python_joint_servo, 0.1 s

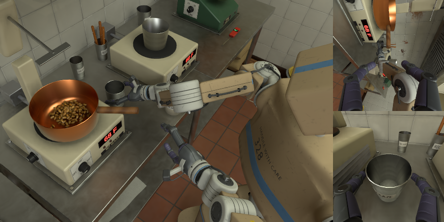R joints 101 -17 139 109 -15 -51 -20, 519 -525 66, 77 -49 -41, -55 -84 -3, 104, tips 0 -61 146, 0 60 146. L joints 126 16 -120 118 5 -21 -59, 391 -114 287, 34 -90 -27, 13 -24 96, 60, tips 0 38 146, 0 -38 147. Torso joints 470. Camera 526 345 961, -17 -63 -76, -98 19 7
right.servo_j([1.756, -0.296, 2.419, 1.908, -0.257, -0.883, -0.352])
right.gripper.move(0.104)
right.move_thumb(0.000, -0.061, 0.146)
right.move_index(0.000, 0.060, 0.146)
left.servo_j([2.194, 0.285, -2.087, 2.068, 0.090, -0.367, -1.032])
left.gripper.move(0.060)
left.move_thumb(0.000, 0.038, 0.146)
left.move_index(0.000, -0.038, 0.147)
torso.move(0.470)

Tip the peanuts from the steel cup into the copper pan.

right.servo_j([1.891, -0.337, 2.390, 2.088, -0.029, -0.942, -0.566])
right.gripper.move(0.105)
right.move_index(0.000, 0.060, 0.147)
left.servo_j([2.190, 0.284, -2.089, 2.068, 0.092, -0.369, -1.036])
left.move_thumb(0.000, 0.038, 0.145)
torso.move(0.471)
